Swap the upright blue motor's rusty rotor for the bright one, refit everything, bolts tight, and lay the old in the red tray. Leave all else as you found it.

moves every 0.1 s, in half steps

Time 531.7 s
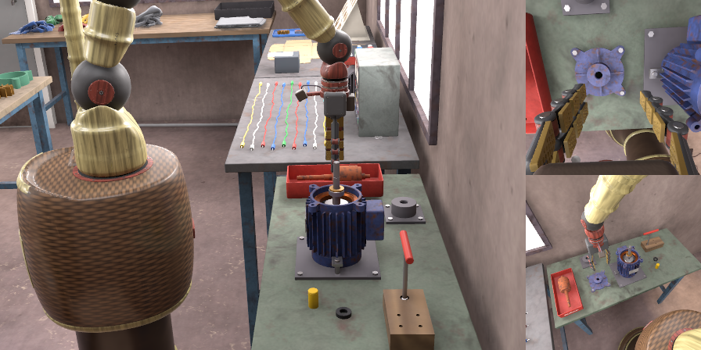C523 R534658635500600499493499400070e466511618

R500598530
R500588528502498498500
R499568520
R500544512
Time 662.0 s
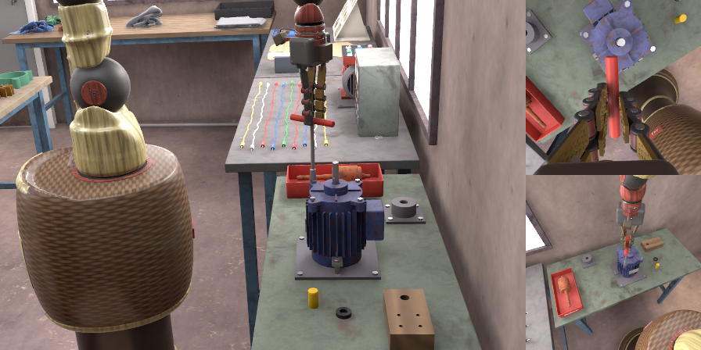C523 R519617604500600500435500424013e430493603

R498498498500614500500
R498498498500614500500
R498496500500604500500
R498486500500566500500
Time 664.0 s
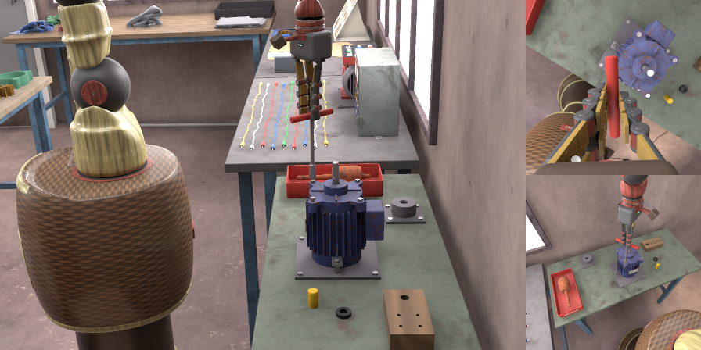C523 R519615604500600500553500415013e429492603

hold
hold
R500500500
R500504498
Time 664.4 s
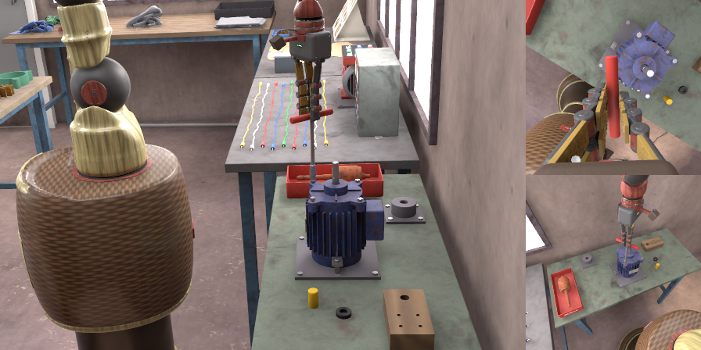C523 R519615604500600500553500415013e429492603

R498510498500498500500
R498512498
R498508498
hold
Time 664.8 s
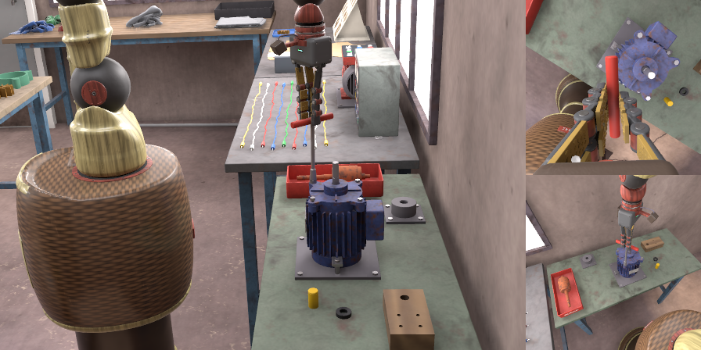C523 R519617604500600500554500416013e430493603

hold
R496498501500544500500
R496498501500586500500
R498498500500604500500
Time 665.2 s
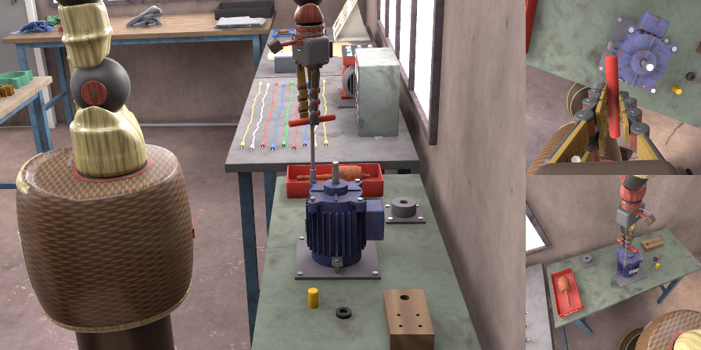C523 R519617604500600500527499404013e430493603

R498498498500604500500
R498498498502606500500
R498498498502606500500
R498498500500608500500
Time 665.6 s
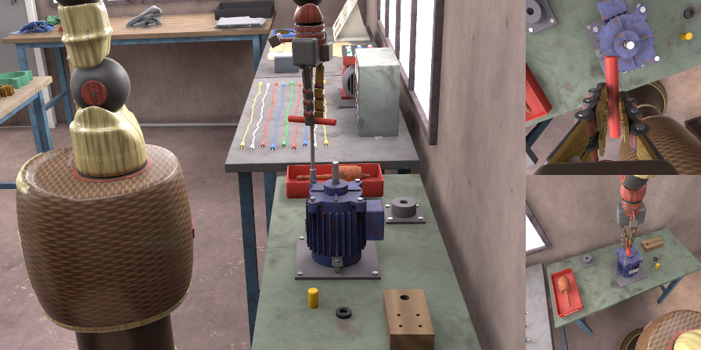C523 R519617604500600500462500407013e430493603

R498498500500608500500
R500498498500610500500
R500498498502604500500
R500498498502568500500
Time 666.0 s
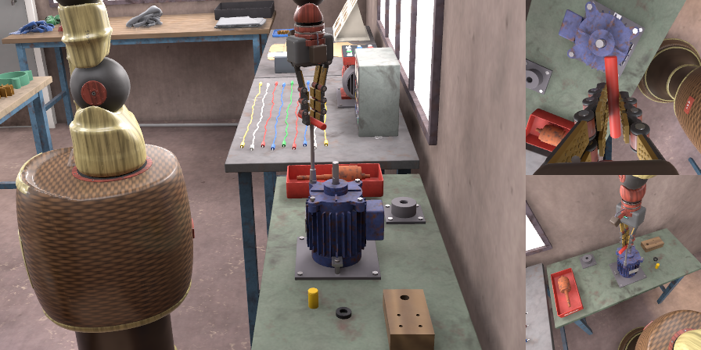C523 R519617604500600500406500465014e430493603

R498498498500530500500
hold
hold
R500498498502494500500
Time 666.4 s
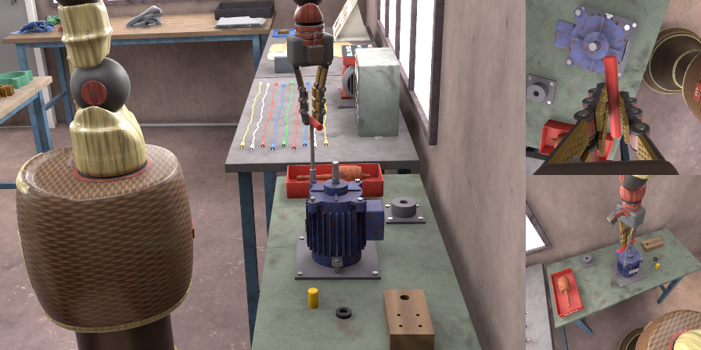C523 R519617604500600500403500475014e430493603

R500496498502480500500
R498484498500482500500
R497472494500490500500
R496474472500482500500
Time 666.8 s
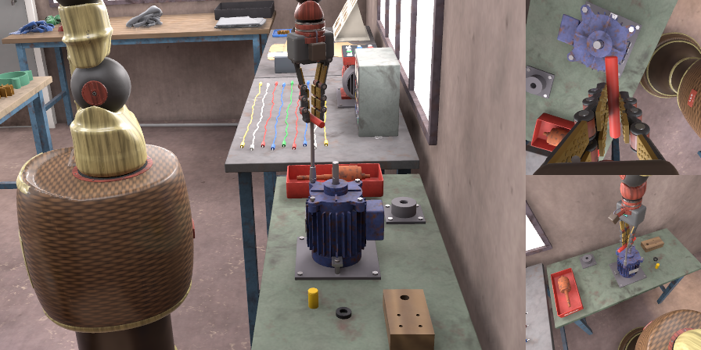C523 R519616604500600500406500466013e429492603

R495486448500468500500
R493494436500462500500
R495496434500460500500
R495496436500460500500
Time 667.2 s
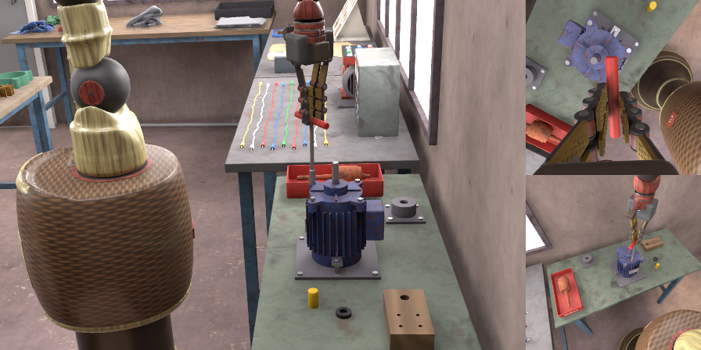C523 R518614594500600501416500446013e428492600

R495494438498462500500
R494494442498464498500
R495494448498460498500
R493496469500436500500
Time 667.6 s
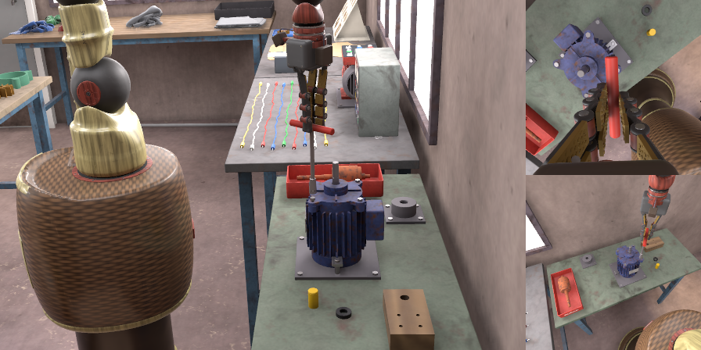C523 R517613580500600501438501422013e428492597

R496496488500408500500
R498498500498394500500
R498496502498392498500
R498496502500394500500
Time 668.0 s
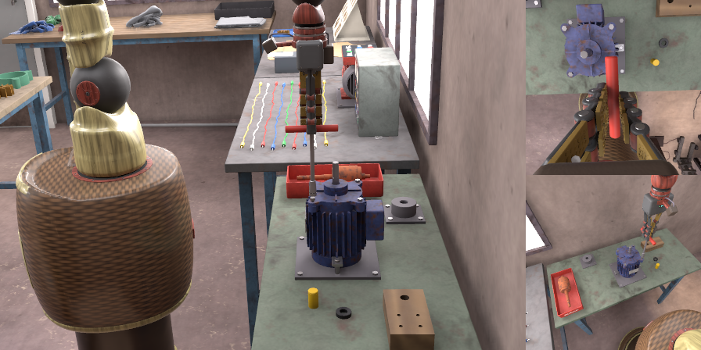C523 R517613578500600500505500400013e428492597

R496496501500394500500
R498498500500392500500
R498498500502392500500
R498496500502392500500
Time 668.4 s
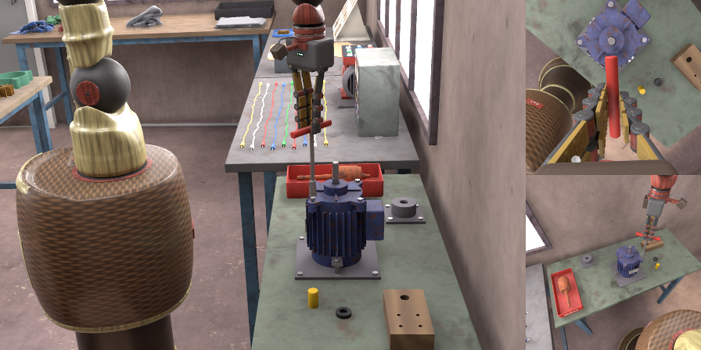C523 R517614578500600500567500426013e429492597

R498496498500392498500
R496496501500392498500
R496496501500398500500
R498496500500436500500
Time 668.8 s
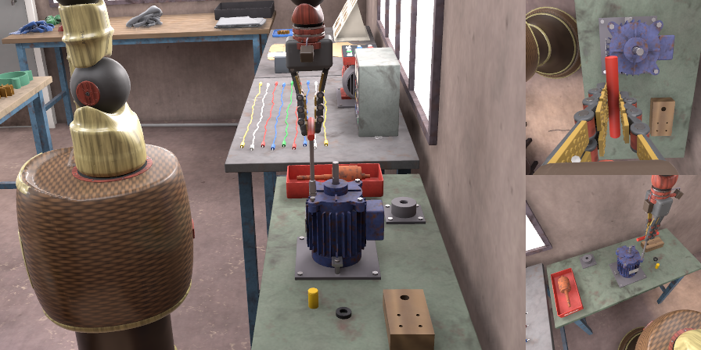C523 R517613578500600500600500495013e428492597

R498496500500476500500
R498496500
hold
hold
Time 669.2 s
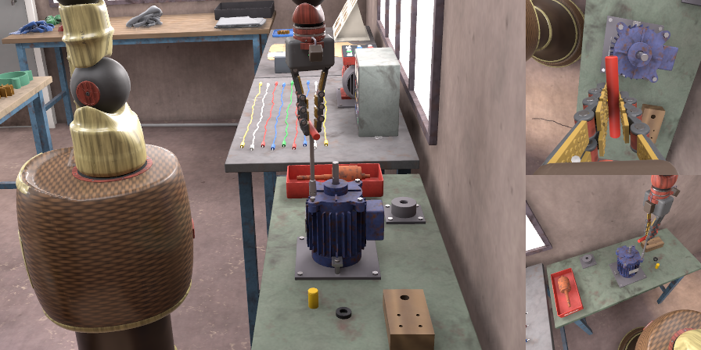C523 R517613578500600500599500514013e429492597

R496502501
R496508501
R496514501
R498514500
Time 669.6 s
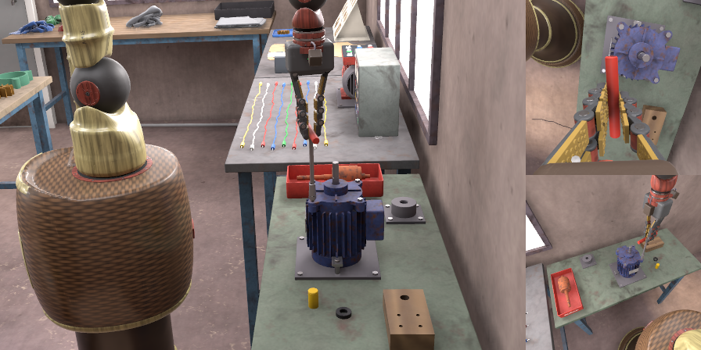C523 R517616578500600500599500514013e429492597

R498508500
hold
R498498500
hold
R498498500500506500500
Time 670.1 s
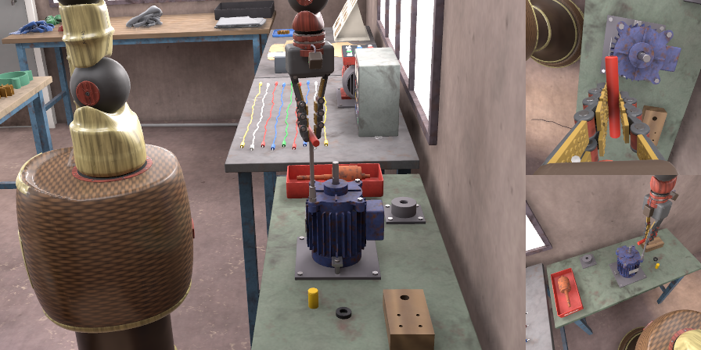C523 R517617578500600500599500514013e430493597

R498498500500544500500
R498498500500584500500
R498498500500604500500
R500498498500608500500
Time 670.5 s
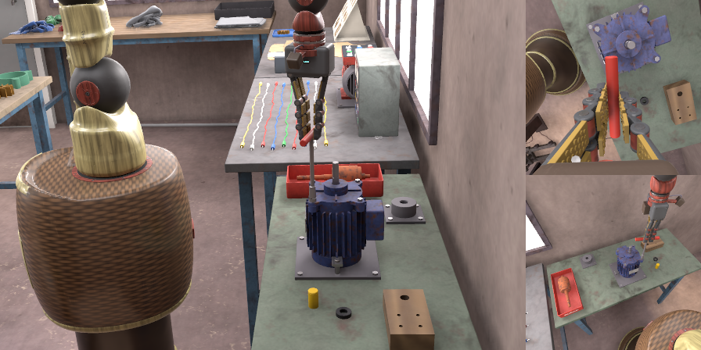C523 R517617578500600500589500455013e430493597

R500498498500610500500
R498498498500610500500
R498498500498610498500
R498498500498610498500
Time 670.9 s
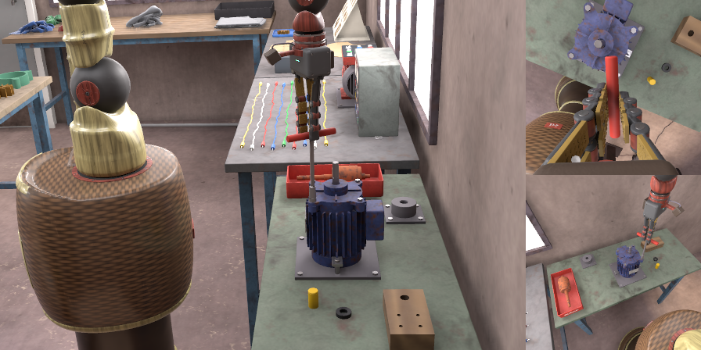C523 R517617578500600500530500404013e430493597

R498498500498610500500
R498498498500610500500
R498498498500608500500
R498498498500608500500
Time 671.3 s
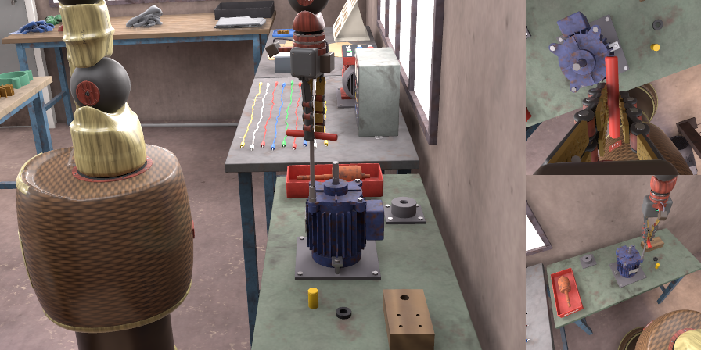C523 R517617578500600500452500412013e430493597

R498498500498610500500
R498498500498610500500
R498498500498610500500
R498498498500610500500
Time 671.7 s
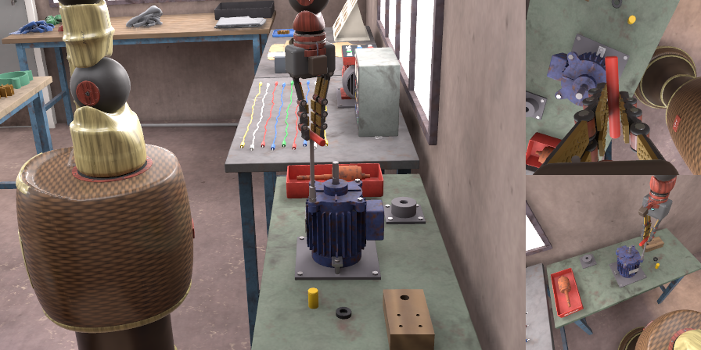C523 R517617578500600500404500473013e430493597

R498498498500610500500
R496498501500610500500
R498498500498610500500
R498498500498608500500
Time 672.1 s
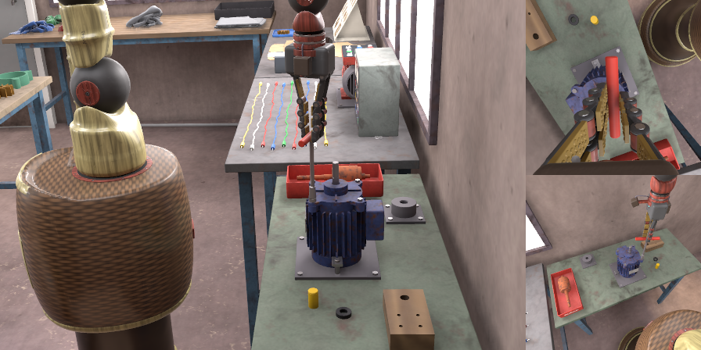C523 R517617578500600500409500542013e430493597

R498498500500608500500
R498498500500610500500
R498498500500610500500
R498496500500602500500
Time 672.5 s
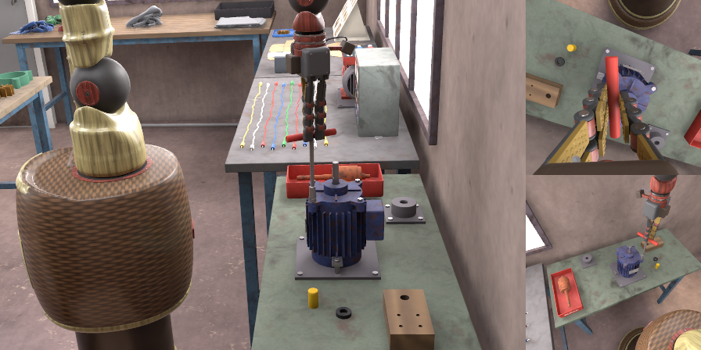C523 R517617578500600500476500597013e430493597

R498484500500566500500
R498474500500518500500
R498476500500458498500
R496488501500412498500
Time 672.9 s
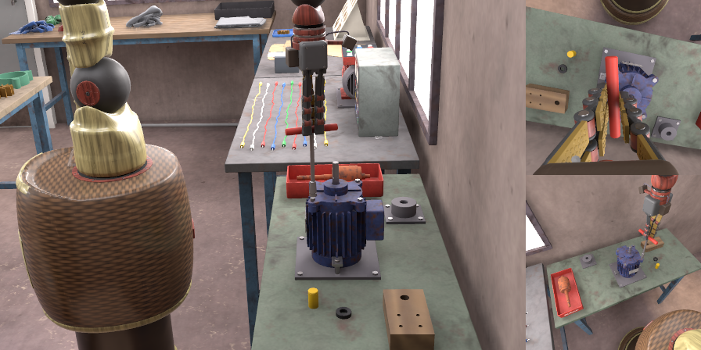C523 R517614578500600500473500596013e429492597

R496496501500392500500
R498496500500388500500
R498496500500388500500
R498496500500388500500
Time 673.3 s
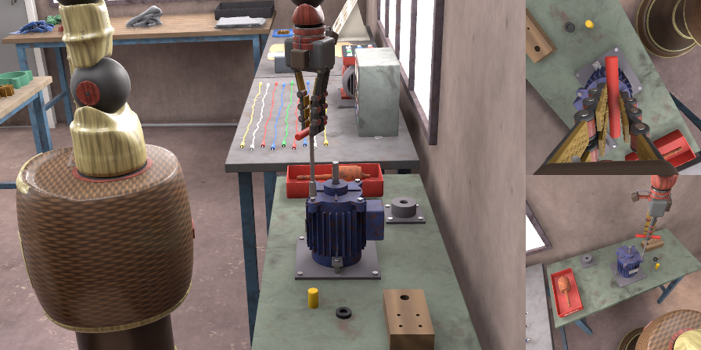C523 R517614578500600500412500547013e429492597

R496496501500388500500
R498496500502388500500
R498498498502388500500
R498498498500388500500
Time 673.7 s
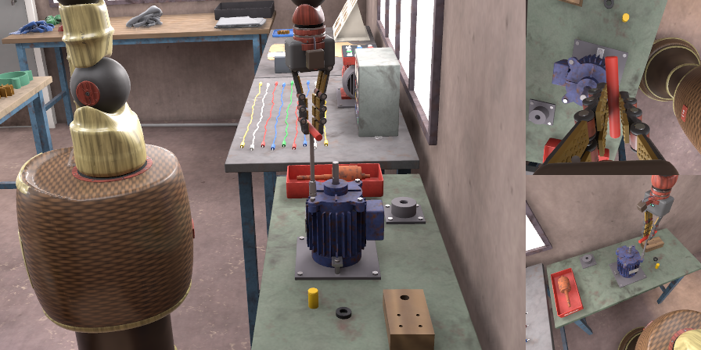C523 R517614578500600501405500467013e429492597

R498496500500388500500
R498496500500388500500
R498496500500388498500
R496496501500388498500
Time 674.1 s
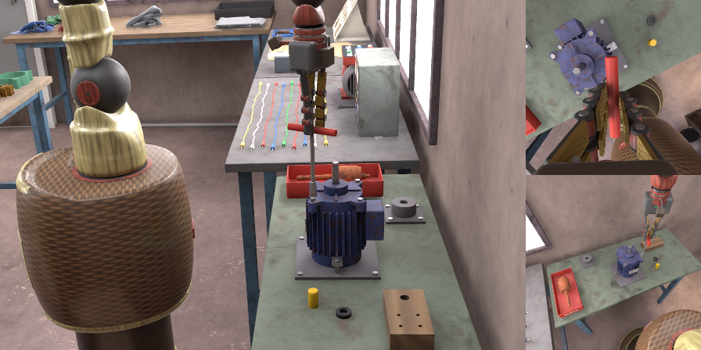C523 R517614578500600500459500409013e429492597

R496496501500388500500
R498496500500388500500
R500496500500388500500
R498496500500388500500
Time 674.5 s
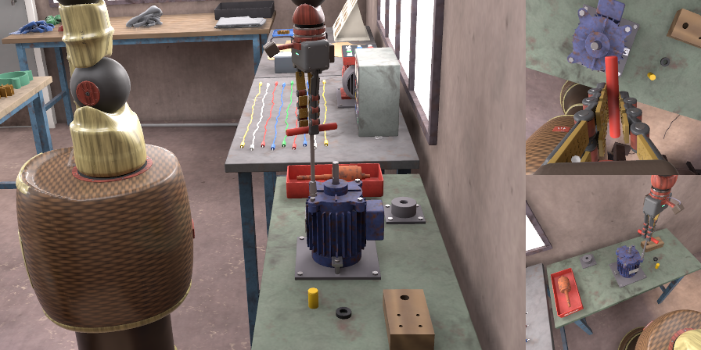C523 R517614578500600500539500408013e429492597

R496496501500388500500
R496496501500388500500
R498496500500386500500
R498496500502386500500
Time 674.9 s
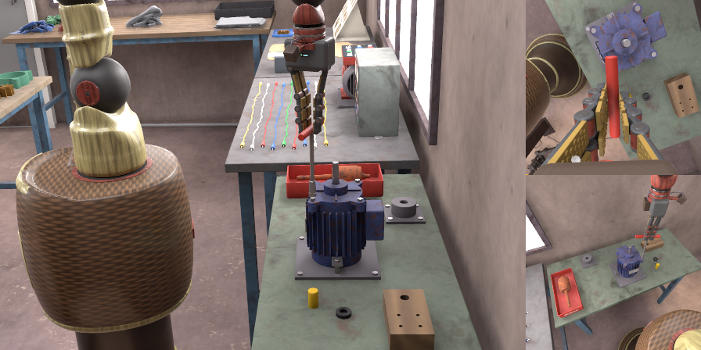C523 R517614578500600500594500466013e429492597

R498498500502388500500
R498498498500388498500
R498496498500388498500
R496494501500396500500
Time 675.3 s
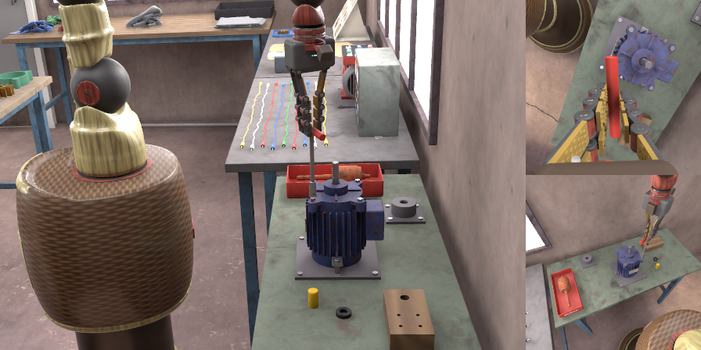C523 R517614578500600500593500536013e429492597

R498496500500434500500
R498498500500474500500
hold
hold
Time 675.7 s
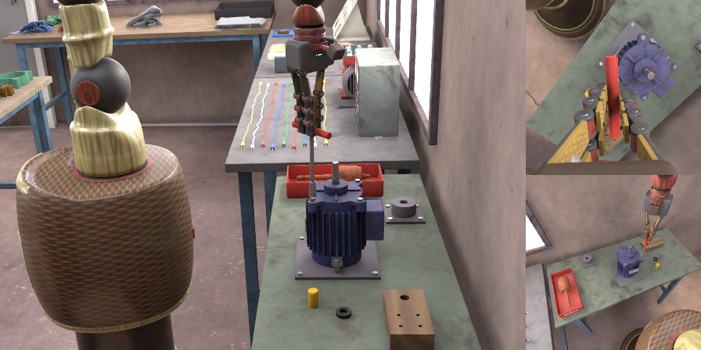C523 R517614578500600500578500562013e429492597

R496500501
R498504500
R498512500
R498514500
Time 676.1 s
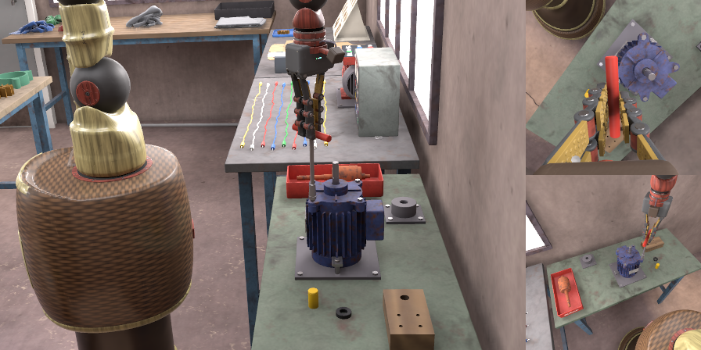C523 R517616578500600500578500562013e430492597

R498510500
hold
hold
R498498500500544498500
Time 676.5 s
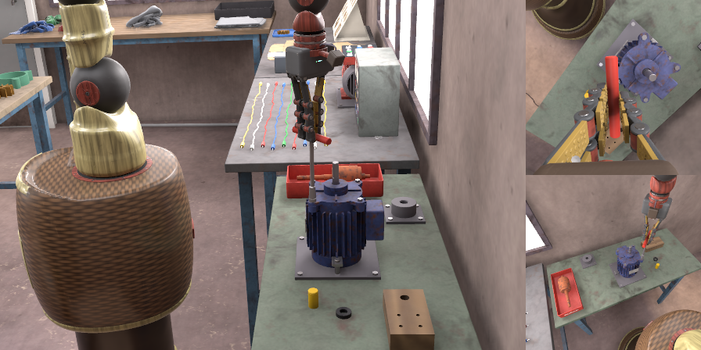C523 R517617578500600500578500562013e430493597

R496498501500590500500
R498498500500610500500
R498498500500612500500
R498498500500612500500
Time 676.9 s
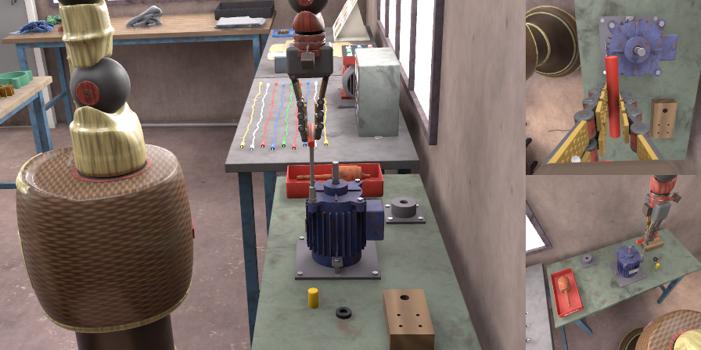C523 R517617578500600500599500485013e430493597

R498498500500612500500
R498498500500612500500
R498498500500614500500
R498498500500614498500
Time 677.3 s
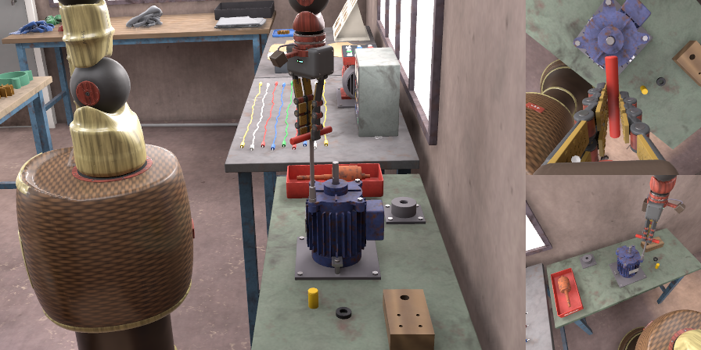C523 R517617578500600500556500417013e430493597

R498498500500612498500
R498498500500612500500
R498498500500612500500
R498498500500612500500
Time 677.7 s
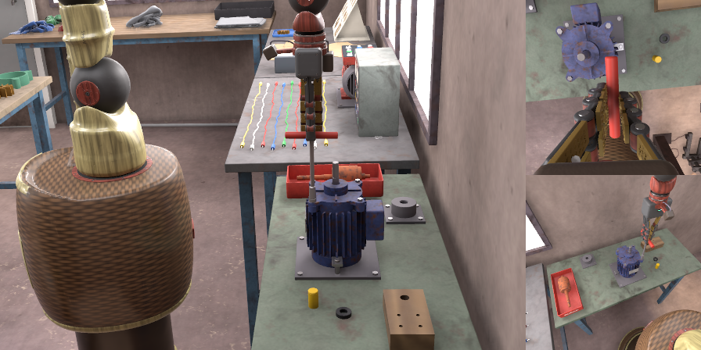C523 R517617578500600500477500403013e430493597

R498498498500612500500
R498498498500612500500
R498498500498612500500
R498498500498612500500
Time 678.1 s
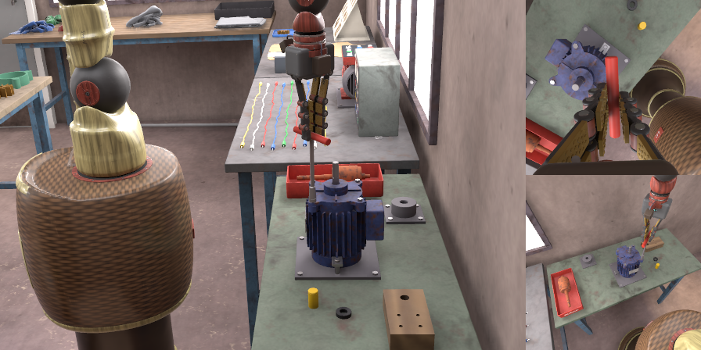C523 R517617578500600500419500442013e430493597

R498498500498612500500
R496498499500614500500
R496498499500612500500
R496498501498612500500
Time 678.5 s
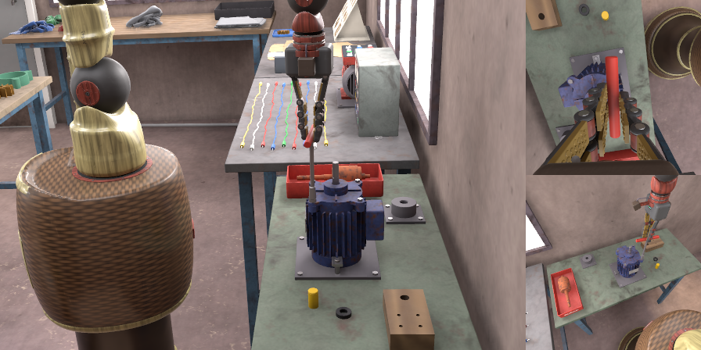C523 R517617578500600501404500530013e430493597

R498498500498612500500
R498498500498612500500
R498498498500612500500
R498498498500612500500
